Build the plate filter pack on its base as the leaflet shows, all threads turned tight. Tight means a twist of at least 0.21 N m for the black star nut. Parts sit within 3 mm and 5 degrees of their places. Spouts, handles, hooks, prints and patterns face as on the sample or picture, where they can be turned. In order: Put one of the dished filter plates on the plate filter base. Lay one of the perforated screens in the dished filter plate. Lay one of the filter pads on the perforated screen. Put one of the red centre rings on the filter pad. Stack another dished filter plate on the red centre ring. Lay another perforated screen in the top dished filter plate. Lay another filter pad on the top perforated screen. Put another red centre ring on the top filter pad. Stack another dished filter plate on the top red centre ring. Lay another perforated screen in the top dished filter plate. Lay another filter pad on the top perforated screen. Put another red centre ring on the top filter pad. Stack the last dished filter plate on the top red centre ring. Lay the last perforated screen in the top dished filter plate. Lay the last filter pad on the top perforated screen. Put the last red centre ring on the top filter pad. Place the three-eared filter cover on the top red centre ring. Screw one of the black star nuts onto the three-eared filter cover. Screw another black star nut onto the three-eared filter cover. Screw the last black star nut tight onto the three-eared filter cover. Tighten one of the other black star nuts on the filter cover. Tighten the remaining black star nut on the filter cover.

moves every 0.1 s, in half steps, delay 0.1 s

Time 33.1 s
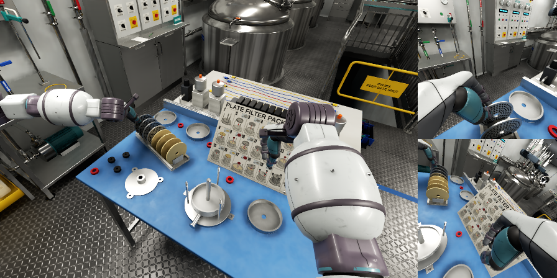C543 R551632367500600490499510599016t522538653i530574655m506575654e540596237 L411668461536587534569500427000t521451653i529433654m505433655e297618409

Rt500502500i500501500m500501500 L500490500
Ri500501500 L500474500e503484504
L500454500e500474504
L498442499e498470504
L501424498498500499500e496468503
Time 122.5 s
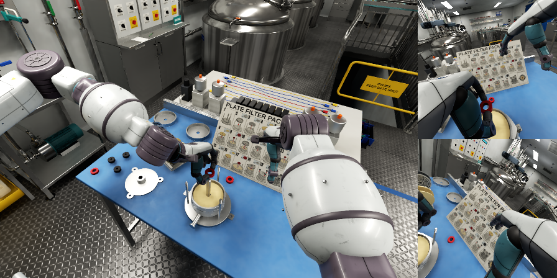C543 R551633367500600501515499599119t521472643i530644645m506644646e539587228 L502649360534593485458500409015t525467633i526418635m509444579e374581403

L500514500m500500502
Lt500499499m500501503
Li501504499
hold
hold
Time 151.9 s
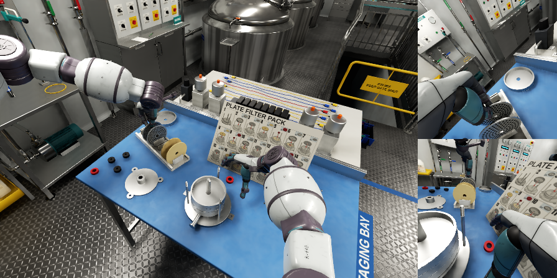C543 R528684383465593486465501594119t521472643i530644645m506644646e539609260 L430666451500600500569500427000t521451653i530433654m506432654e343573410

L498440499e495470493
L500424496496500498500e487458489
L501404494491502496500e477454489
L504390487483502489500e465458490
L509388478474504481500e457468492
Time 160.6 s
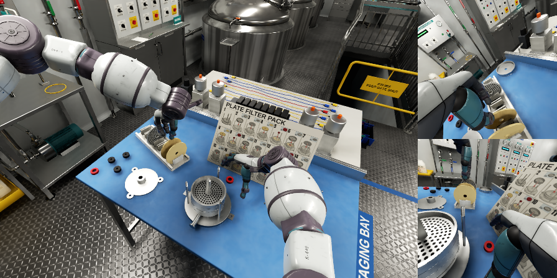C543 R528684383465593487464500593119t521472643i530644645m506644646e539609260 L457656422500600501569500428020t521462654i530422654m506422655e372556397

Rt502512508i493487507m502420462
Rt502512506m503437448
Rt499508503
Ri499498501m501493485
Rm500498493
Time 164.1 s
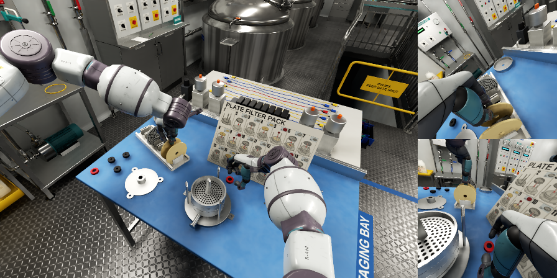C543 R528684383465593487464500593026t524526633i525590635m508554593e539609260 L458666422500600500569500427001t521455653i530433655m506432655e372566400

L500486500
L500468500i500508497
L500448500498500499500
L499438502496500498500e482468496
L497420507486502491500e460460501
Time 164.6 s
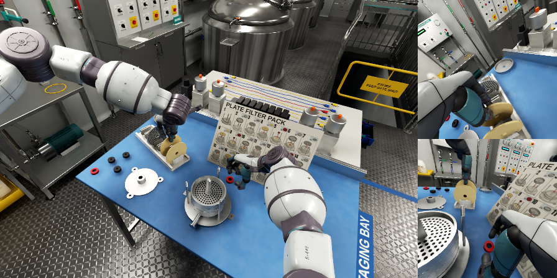C543 R528684383465593487464500593026t524526633i525590635m508554593e539609260 L458660422500600500569500427000t522453653i530434655m506433654e371564400

L496406513475504483500
L494398517467506475500
L497394514464506474500
L506396501464506474500e434490512
L519402485462506473500e454494509
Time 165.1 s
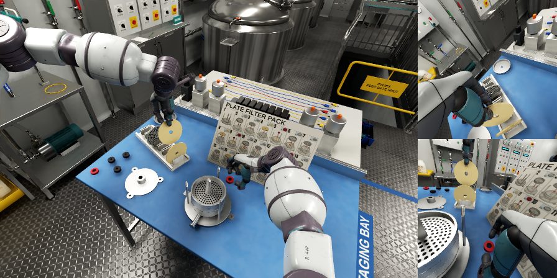C543 R528684383465593487464500593026t524526633i525590635m508554593e539609260 L457637424514597480564476427000t522453653i531434655m505432654e355557403

L536422462462506473500e474504507
L548448443462506473500e486522511
L555482427464506474500e497538514
L556508421464506474500e500550518
L555532418462506473500e498564521
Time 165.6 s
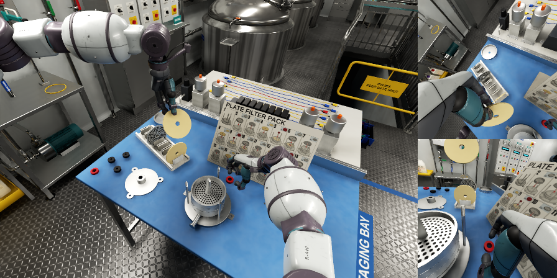C543 R528684383465593487464500593026t524526633i525590635m508554593e539609260 L467620412533580451551441438000t522453653i531434655m505432654e349559405

L554546420461506470500e499576524
L552556421461506470500e495586524
L552562421462506473500
L551566422462504473500
L551570422462504473500
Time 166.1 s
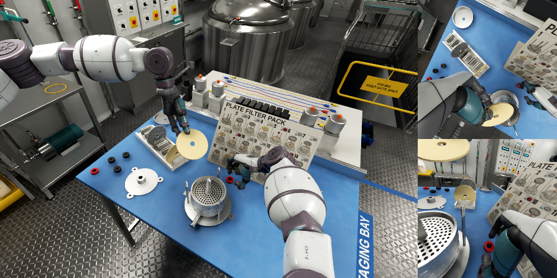C543 R528684383465593487464500593026t524526633i525590635m508554593e539609260 L481629392546552428531414458000t522453653i531434655m505432654e350577410

L546572427464504474500
L545570431466506474500e512610503
L536560444472504480500e512588499
L525546461482502487500
L512532479492500494500
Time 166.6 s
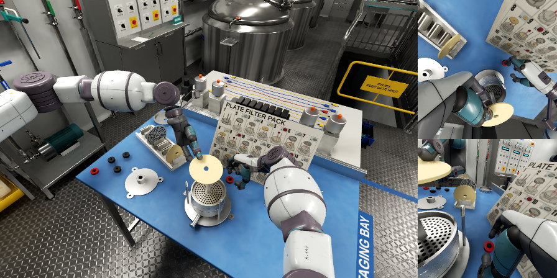C543 R528684383465593487464500593026t524526633i525590635m508554593e539609260 L493643374550519415510402484000t522453653i531434655m505432654e353603412

L503524490497500496500
L499514497
hold
hold
hold
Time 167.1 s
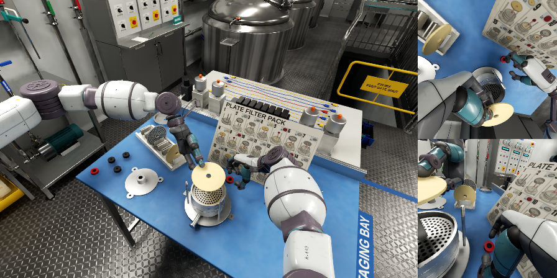C543 R528684383465593487464500593026t524526633i525590635m508554593e539609260 L494648371550514415506401488000t522453653i531434655m505432654e353608412

L502514501
L502524501
L500530500
L500524500
L500520500
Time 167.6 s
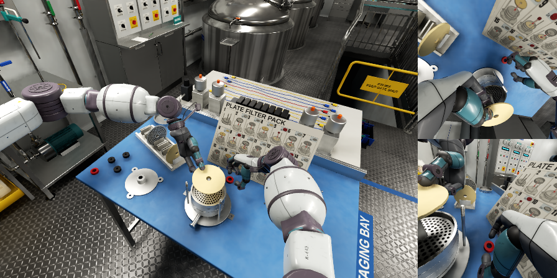C543 R528684383465593487464500593026t524526633i525590635m508554593e539609260 L495652371550514414507401488000t522453653i531434655m505432654e354611411

L500518500
L500512500
hold
hold
L500500500505500504500
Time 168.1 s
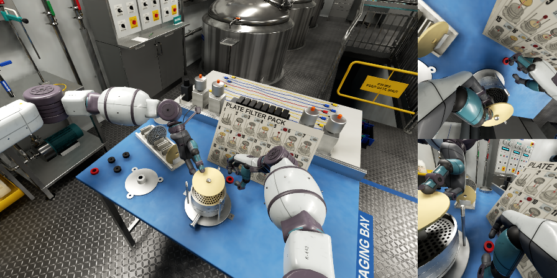C543 R528684383465593487464500593026t524526633i525590635m508554593e539609260 L495655371550514415507401488000t522453653i531434655m505432654e354613411

L501500498512500508500
L504500497521498512500
L504502497528498516500e529430496
L503506495532500520500
L503510495534500521500
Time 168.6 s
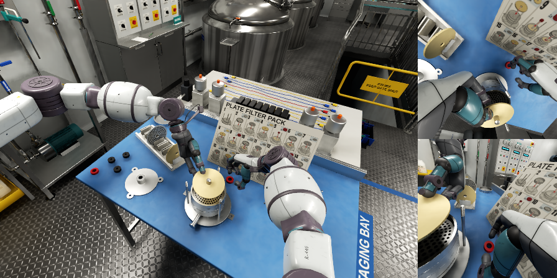C543 R528684383465593487464500593026t524526633i525590635m508554593e539609260 L495656371549531418516405473000t522453653i531434655m505432654e357604411

L503516495536500522500
L504516497537500520500t502489497i499509497
L503518495535500519500
L502518496533500518500e551440473
L501514498526500515500e545450475
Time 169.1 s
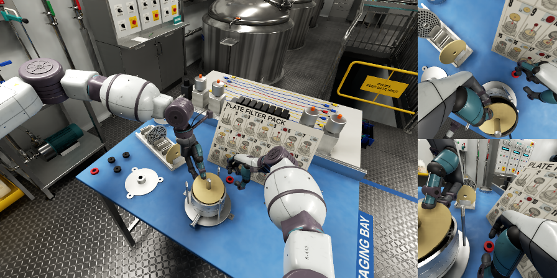C543 R528684383465593487464500593026t524526633i525590635m508554593e539609260 L495662370541561432531421447000t522453653i530434655m505432654e368588407

L503508499519500511500
L500508500
hold
hold
L500506500
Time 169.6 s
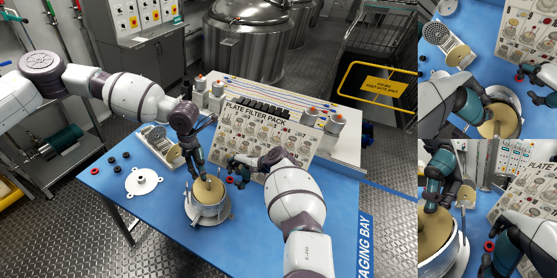C543 R528684383465593487464500593026t524526633i525590635m508554593e539609260 L495663370536570439536429439000t522454653i530433655m506433654e374580403

L500506500502500501500
hold
hold
L499506502t501494498i499505498m500501499
L497506505t500501500i500501500m500499500
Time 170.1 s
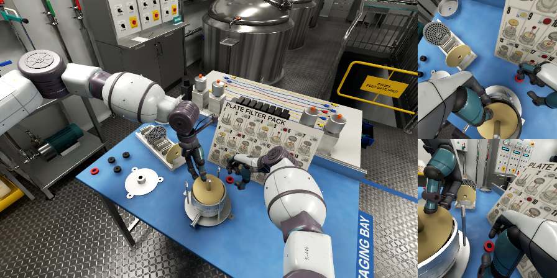C543 R528684383465593487464500593026t524526633i525590635m508554593e539609260 L495663370536571440536430439000t522454653i530433655m506433654e375580403

L489506517i500499500
L483500532
L473482551504502502500t500499500i500499500m500497501
L466462570509504504500t500499499i500497500m500498500
L458452586515508505500t500504500i500493500m500494500e462456504
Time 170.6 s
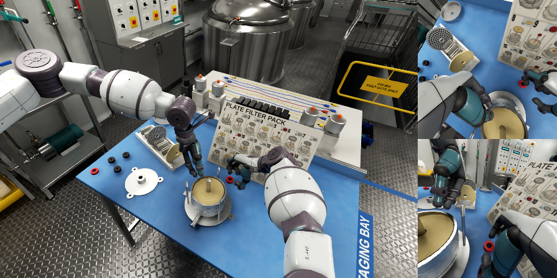C543 R528684383465593487464500593026t524526633i525590635m508554593e539609260 L491662378535572441536431437003t522456653i530432655m506432654e371580404

L455456598517508506500t499508500i500489500m500491500
L451468605519510507500i500492499
L451482610519508507500t500503500m500495501e466478506
L450492612521508508500i500499500e467478504
L451496614521508508500e469486505
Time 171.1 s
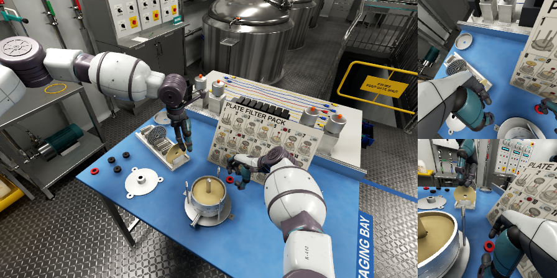C543 R528684383465593487464500593026t524526633i525590635m508554593e539609260 L479654404527582450535443425020t521463653i530422654m505422654e362572406

L449504611521510508500e471492506
L450506612521510508500e475496506
L450510612521508508500e478496505
L451518610521508508500e479502506
L453520611521508508500e479506506
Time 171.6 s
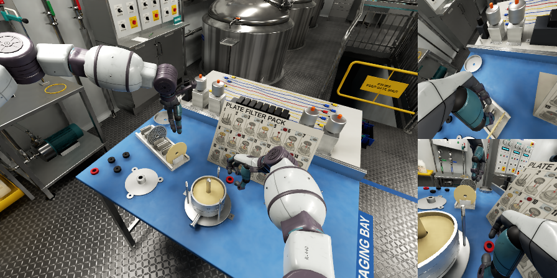C543 R528684383465593487464500593026t524526633i525590635m508554593e539609260 L466655432517591463532459414020t522462653i530422655m505422655e354570407

L451524610521508508500e481510506
L452528608519508507500e481514506
R499500502 L454528609522508506500e486512506
R496512509 L453536606522508506500e491522509
R492516521 L456536605522508506500e488518506
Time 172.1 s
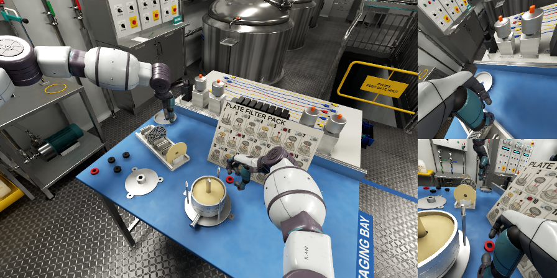C543 R528684383465593487464500593026t524526633i525590635m508554593e539609260 L453662461509597478527476407020t522462653i530422655m505422655e350573409

R486538529 L455548603519508507500e494530508
R485544535500502500500 L457552603521508508500e497532507
R491540529e494514522 L459552598522508506500e499534506
R496540509e495516515 L461560585520508505500e500538509
R499526502 L473544565516506503500e504534506
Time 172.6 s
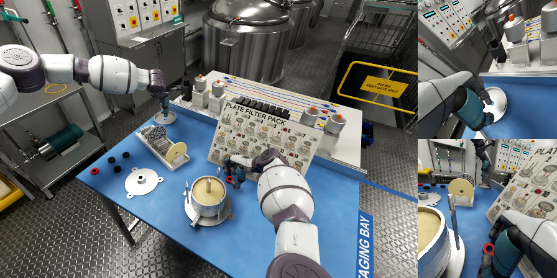C543 R525693390465593487465500594026t524526633i525590635m508554593e538613267 L441674487501600493521493402020t522462653i530422655m505422655e349580411

R500520500 L484530541513504502500e502530505
L494524517e496528505
Le496512503
hold
L503502499
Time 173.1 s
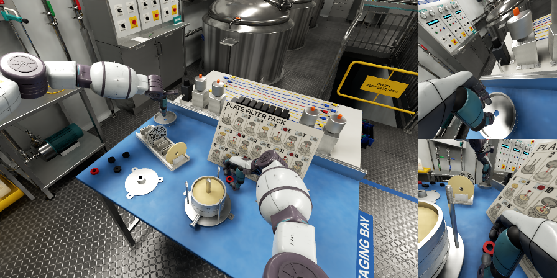C543 R525695390465593487465500594026t525526633i525590635m508554593e537614268 L438679495500600500519500402020t522462653i530422655m505422655e348586412

hold
Ri499501501
Rt499499501
L502504501
hold
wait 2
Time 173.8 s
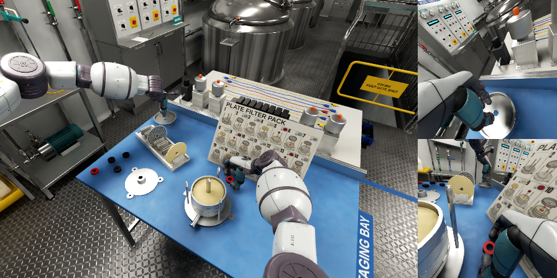C543 R525695390465593487465500594026t525526633i525590635m508554593e537615268 L438679494500600500519500402020t522462653i530422655m505422655e349586412

Rt499501501i500499501 Lt500501500i500499500m500498500
Rt499505501i500496501 Lt500505500i500495500m500495500
Rt500505500 Lt500508500i500492500m500492500
Ri501495500 Lt500510500i500490500m500490500
Rt499503500i500495500 Lt500511500i500489500m500489500
Lt500512500i500489500m500489500
Rt499502500i500496500 Lt500512500i500489500m500489500
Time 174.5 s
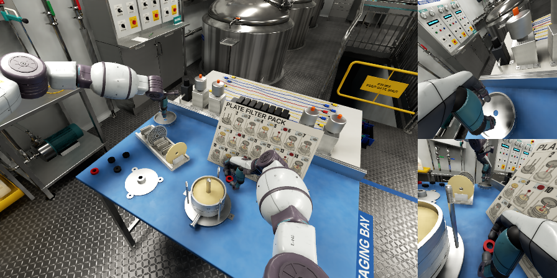C543 R525695390465593487465500594019t525530633i526584635m508554593e537614268 L438679494500600500519500402042t521473653i530411655m505410655e349586412

Rt499498500i500500501 Lt500512500i500489500m500489500
Rt499501500i500498500m500500499 Lt500511500i500489500m500489500
Rt500503499i501497498m500499496 Lt500511500i500489500m500489500
Rt500505499i501496498 Lt500511500i500489500m500489500
Rm500500496 Lt500512500i500489500m500489500
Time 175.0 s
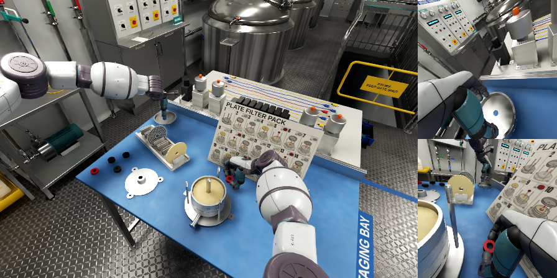C543 R525695390465593487465500594016t525531632i526582635m508554592e537614268 L438679494500600500519500402077t521491653i530393655m505393655e349586412

Rt499505500i500494499m500500496 Lt500512500i500489500m500489500
Rm500500496 Lt500511500i500489500m500489500
Rm500500496 Lt500510499m501489500
R498508499t499504499i501494498m500500496 Lt500510498i500491498m501489499
Lt500512496i500490496m500489497
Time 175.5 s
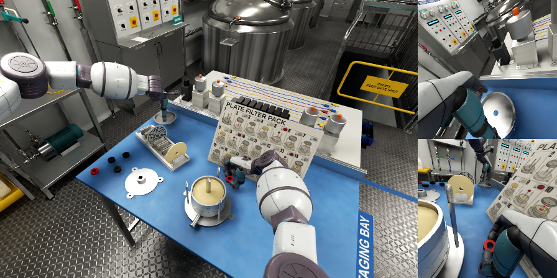C543 R525695390465593487465500594014t525533633i526582635m508554585e537614268 L438679494500600500519500402114t521509653i530375655m505375655e349586412

Rm500500496 Lt500511495i500488494m500489495
Lt500511493i500487492m500489493
Lt503512492i499491493m500489492
Rm500502498 Lt500507495i500490493
Lt500503497i500493495
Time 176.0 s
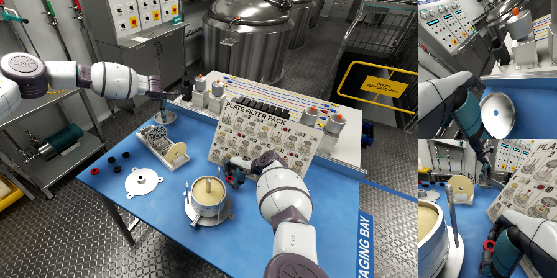C543 R525695390465593487465500594014t525533633i526582635m508554580e537614268 L438679494500600500519500402119t522526645i530361648m506358647e349586412

R498506499
R498490499500498500500 Li500499499
R498468499500496500500
R499430497500492500500t500503499e503470493
R496402494500488500500t500501499i501496499e504456495 L500498500
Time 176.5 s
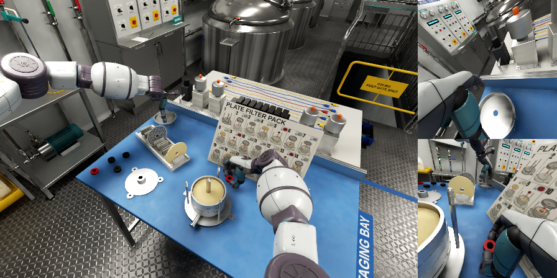C543 R525693390465593487464500593015t525533633i526582635m508556578e538614268 L438680495500600500519500402119t522529642i530355644m506354644e348586412

R492384489500486500500m500500502e504452491
R485384484499484502500e503454488
R483384476499484502500t500502499m500500501e504456482
R478388467499482502500t500503499i501494498e504458478
R469396454497482501500m500500499e504462464
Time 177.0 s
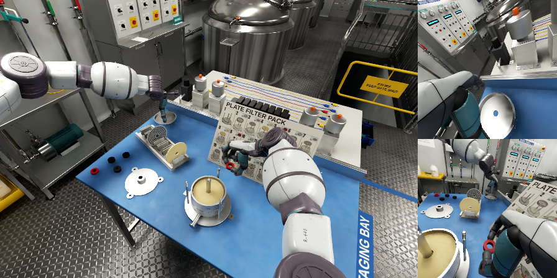C543 R522666386467593483454499589016t525533633i526582635m508556580e539603265 L438679495500600500519500402119t522529642i530355644m506354644e349586412

R457406442497482501500t500504498i501493497e505466458
R446430427497484501500e506474443
R437454419499484502500e505484434
R433484419499484502500
R436506427499486502500
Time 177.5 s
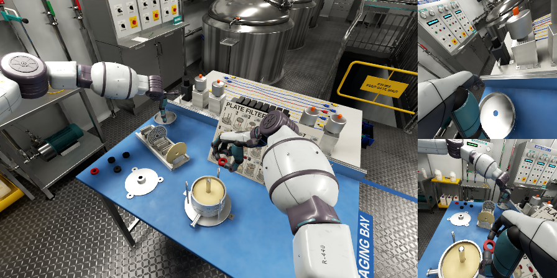C543 R511646371470593479441500581015t525533633i526582635m508556579e540595252 L438679495500600500519500402119t522529642i530355644m506354644e349586412

R452520448499490502500
R472522471499494502500
R487522489
R496520498t500502499i500495498m500500499
R500512500t500500499i500497499m501500500
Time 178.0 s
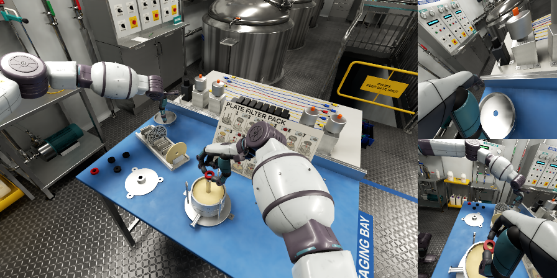C543 R501649359472593476435500576015t525533633i526582635m508556579e541597243 L438679495500600500519500402119t522529642i530355644m506354644e349586412

R500504500499500502500m500499502
Rm500499503
Rt500501500
hold
hold
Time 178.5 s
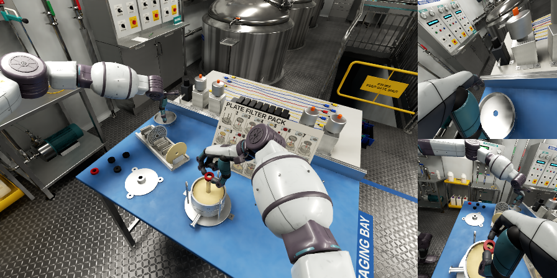C543 R501650359471593476435499576016t525532633i526582635m509555581e541598243 L438679495500600500519500402119t522529642i530355644m506354644e349586412

hold
hold
L498500499
hold
hold
hold
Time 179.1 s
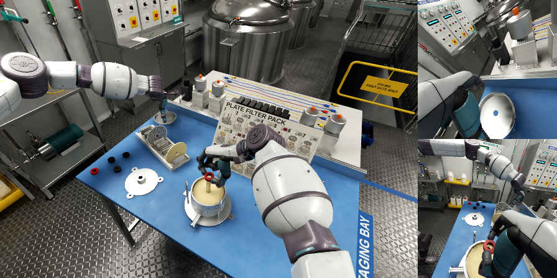C543 R501650359471593476435500576016t525532633i526582635m509555582e541598243 L438679495500600500519500402119t522529642i530355644m506354644e349586412

R500502500
R500504500
R498508499
R498510499
R498512499
R500512500e500494500
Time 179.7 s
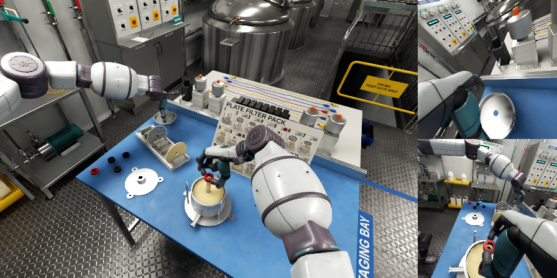C543 R501652359471593476435500576016t525532633i526582635m509555582e541598243 L438679495500600500519500402119t522529642i530355644m506354644e349586412

R500510500e500494500
R500508500
R499508502 L500498500
R500508500
hold
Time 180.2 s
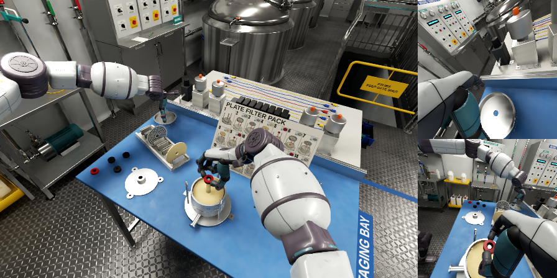C543 R501654359471593476435500576016t525532633i526582635m509555582e541598244 L438679495500600500519500402119t522529642i530355644m506354644e348586412

hold
hold
R500514500
R500530500
R498550499
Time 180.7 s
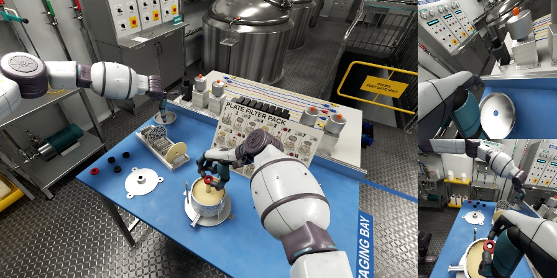C543 R501655359471593476435499576016t525532633i526582635m509555582e541598244 L438679495500600500519500402119t522529642i530355644m506354644e348586412

R498558499
R499556502
R499546502e500508504
R498532499
R498522499
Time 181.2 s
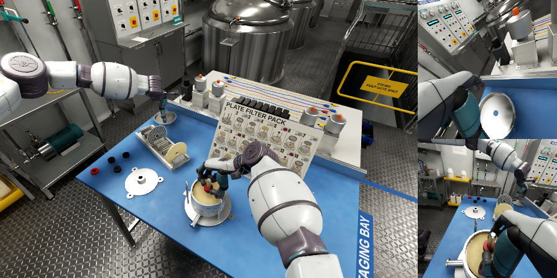C543 R501668359471592476435500576016t525532633i526582635m509555582e541603245 L438679495500600500519500402119t522529642i530355644m506354644e348586412

hold
hold
hold
Ri500498499m500500501
R500496500t500501500i500499500
R500490500t500499500i500501500m500500499
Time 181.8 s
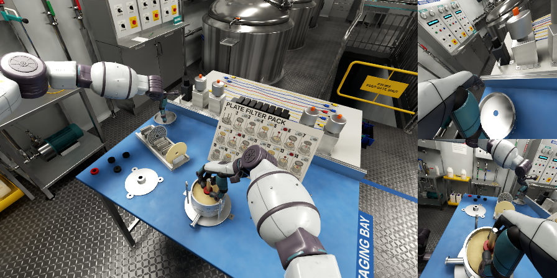C543 R501671359471593476435500576016t525532633i526582635m509555582e541603245 L438679495500600500519500402119t522529642i530355644m506354644e348586412

R499484502m500500499
R499470502t500499500i500501500
R500452500t500499500i500501500
R500424500t500496500i500503500
R504404497501502498500t500493501i499507500m500499505e499464488
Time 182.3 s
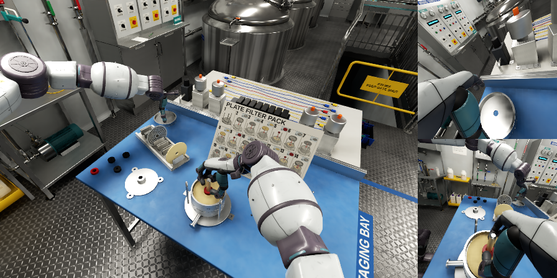C543 R500665359471593476435500576018t525531634i526583635m509555581e541602244 L438679495500600500519500402119t522529642i530355644m506354644e348586412

R528402484501512494500t499496500m500500507
R555412469503522490500m500500508
R580438454503530486500m500500506
R592450447505534485500m500500504
R599464443503534484500m500500503
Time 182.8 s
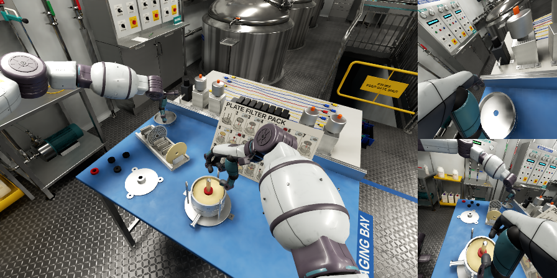C543 R510644354474595481446502584026t524526634i525590636m509554590e540595233 L438679495500600500519500402119t522529642i530355644m506354644e349586412

R600470444503534484500
R599476446503534484500
R599478446503534484500
R600480444503532484500
R600484444503532484500 L500502500
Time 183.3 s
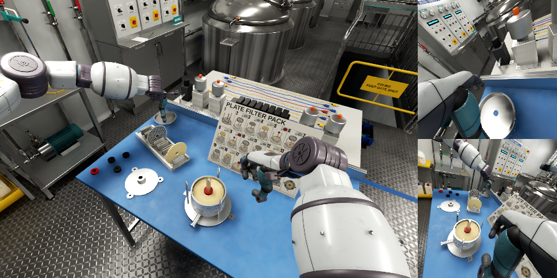C543 R535636341483598491474504596026t524526634i525590636m509554593e536596212 L438679495500600500519500402119t522529642i530355644m506354644e349586412

R600486444503534484500 L499518502
R600488444503534484500 L498538504499502502500
R597490447503532484500 L498554504
R588492451503530484500 L499558502
R567496462502524487500 L500550500
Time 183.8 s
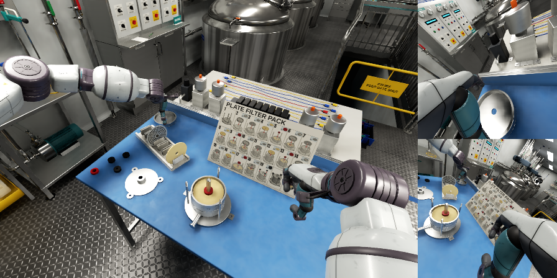C543 R561633327494600498503503600026t524526634i525590636m509554593e532598198 L437685495499600500518500402119t522529642i530355644m506354644e350590412

R546498473503516490500 L498538499
R523500489 L499518502
R508500497
hold
hold
